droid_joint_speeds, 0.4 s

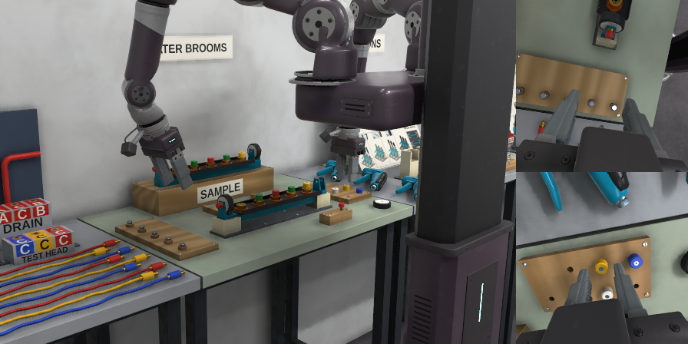R joints 23 61 31 76 0 11 67, 417 -341 856, 0 0 -100, -100 0 0, 32. L joints 32 59 4 103 -145 -32 27, 385 308 959, -4 -38 -93, -100 -2 5, 60. Torso joints 880. Base. Camera -739 1107 1298, 71 -66 -23, -68 -73 0

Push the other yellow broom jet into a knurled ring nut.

[0.00, 0.20, -0.02, -0.16, 0.00, -0.02, 0.00, 0.65, 0.00, 0.00, 0.00, 0.00, 0.00, 0.00, 0.00, 0.37, 0.000, 0.000, 0.000, 0.000]
